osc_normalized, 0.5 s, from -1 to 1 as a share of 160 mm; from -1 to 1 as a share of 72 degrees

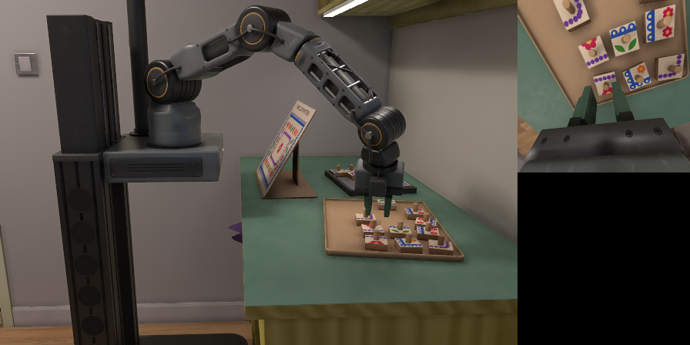R 532 -293 97, 10 27 -96, 94 -35 0, 28. Base. Camera 238 -1207 406, 4 97 -24, 100 -4 0

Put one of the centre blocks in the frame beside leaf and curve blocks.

[0.006, -0.021, -0.128, 0.013, 0.000, 0.053, 0.41, 0.000, 0.000, 0.000]
